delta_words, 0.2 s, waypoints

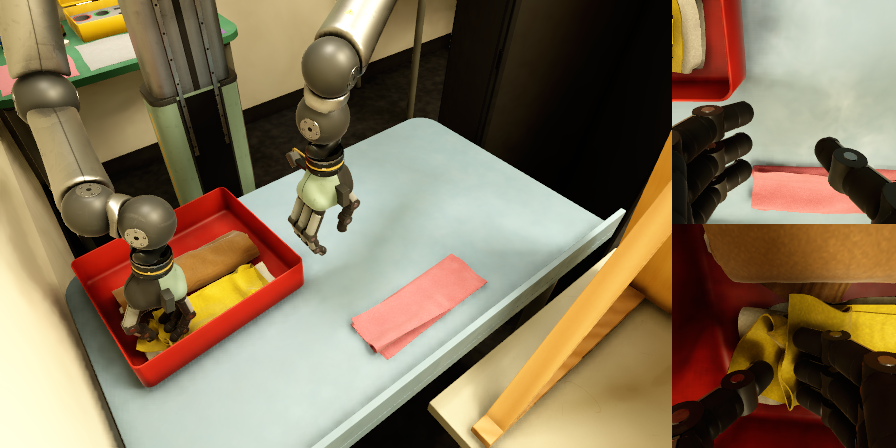R -312 677 432, -18 98 -12, 75 21 62, 13, tips 0 -16 145, 23 15 147, 0 14 147, -23 15 147. L -24 587 571, 0 100 0, 80 0 60, 43, tips 0 31 145, 23 -29 147, 0 -30 147, -23 -30 147. Base. Camera 714, -1 70 71, 100 2 0

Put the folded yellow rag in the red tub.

R right 1 down 1 tipaway 1 tipright 1 close 6t500503498i500497499m500498499r500497499 L left 26 down 1 near 7 ccw 1 tipleft 1 close 5t500497499i500502500m500502500r500503500 B500500500
